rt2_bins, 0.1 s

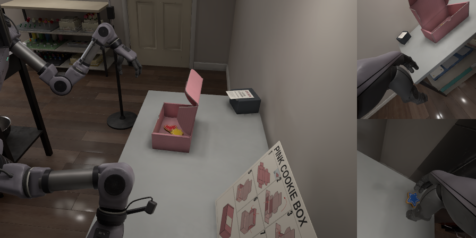R 331 -774 857, 2 0 -100, -57 -82 -1, 60, tips 15 9 125, 24 84 125, 5 84 125, -11 40 66, -27 38 59. L 563 143 925, 0 0 -100, -84 55 0, 70, tips 15 -4 124, 24 -89 125, 5 -89 125, -11 -40 66, -27 -38 59. Base. Camera 345 -1122 1506, 30 77 -56, 94 -35 2

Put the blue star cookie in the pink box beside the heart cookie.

0 121 124 129 128 130 122 96 128 128 128 128 128 128 128 128 128 128 128 128 128 128 128 128 128 128 128 128 128 70 128 128 128 128 128 128 128 128 128 128 128 128 128 128 128 128 128 128
